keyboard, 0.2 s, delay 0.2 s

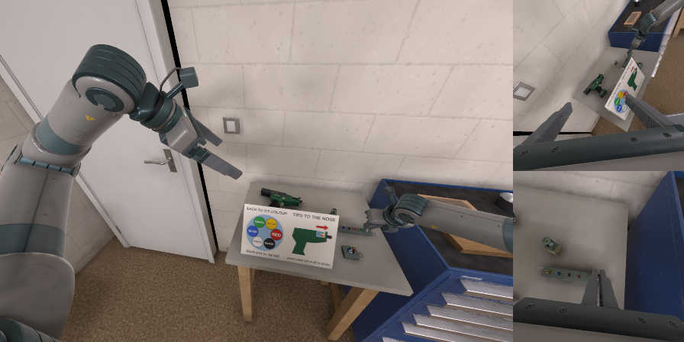R 475 597 479, 7 88 47, 99 0 -16, 5. L -83 217 403, 48 73 48, 47 24 -85, 128. Base. Camera 636, 0 55 84, 100 0 0

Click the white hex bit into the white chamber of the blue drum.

R> r7 w1 x5
